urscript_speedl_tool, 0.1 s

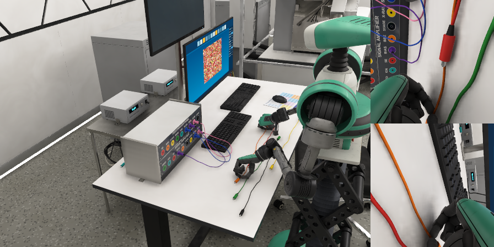R 416 1030 1761, 25 80 54, -90 -1 43, 0, tips 17 38 107, 19 53 108, 6 43 74, -10 40 66, -22 39 60. L 197 1029 1308, -43 73 -53, 78 0 -63, 0, tips 17 -38 106, 19 -54 108, 6 -43 74, -10 -40 66, -21 -39 60. Base. Camera 1031, -3 48 88, 100 6 0

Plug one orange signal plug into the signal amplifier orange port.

speedl(in_tool([-0.020, 0.002, -0.032, 0.00, 0.00, 0.00]), a=5) # right
rq_move(255) # right
set_thumb([0.005, 0.010, 0.002]) # right
set_index([0.000, 0.000, 0.000]) # right
set_middle([0.000, 0.000, 0.000]) # right
set_ring([0.000, 0.000, 0.000]) # right
set_little([0.000, 0.000, 0.000]) # right
speedl(in_tool([-0.029, -0.001, -0.029, 0.00, 0.00, 0.00]), a=5) # left
rq_move(255) # left
set_thumb([0.000, -0.011, 0.002]) # left
set_index([0.000, 0.000, 0.000]) # left
set_middle([0.000, 0.000, 0.000]) # left
set_ring([0.000, 0.000, 0.000]) # left
set_little([0.000, 0.000, 0.000]) # left
set_base([0.000, 0.000, 0.00])
